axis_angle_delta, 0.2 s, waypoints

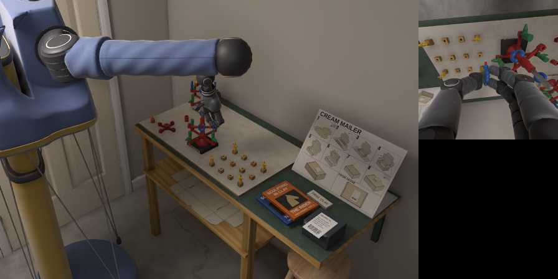R 660 -228 213, 24 10 -97, -4 100 9, 0, tips 0 -10 176, 15 9 178, -15 8 177. Base. Camera -224 -1682 1300, 42 71 -57, 86 -51 -1

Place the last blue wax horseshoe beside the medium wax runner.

position: -1.2 3.2 1.3; rotation: 0.28 -0.12 0.95 16.8; thumb: 0.0 0.9 -0.4; index: 0.0 -1.0 -0.4; middle: 0.0 -0.7 -0.3
base: 0.0 0.0 0.0
